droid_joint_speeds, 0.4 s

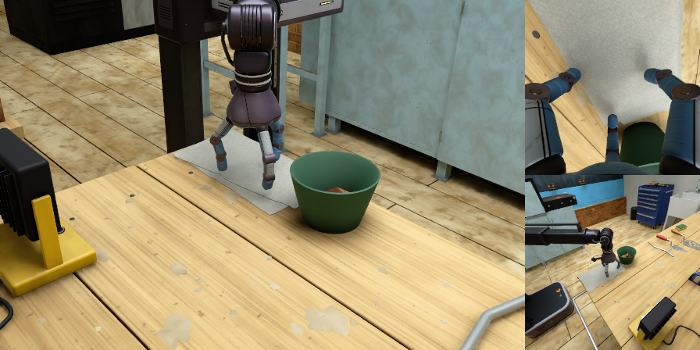R joints 45 206 209 1 -91 -85, 653 -598 883, 0 3 -100, 77 64 2, 97, tips 0 -57 147, 49 29 147, -49 29 147. Torso joints 649. Camera 1331 -1199 1369, -64 59 -49, 67 74 1

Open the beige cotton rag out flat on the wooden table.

[0.00, 0.009, 0.009, 0.01, 0.00, 0.26, 0.31, 0.000, 0.000, 0.000, 0.000, 0.000, 0.000, 0.000, 0.000, 0.000, 0.000]
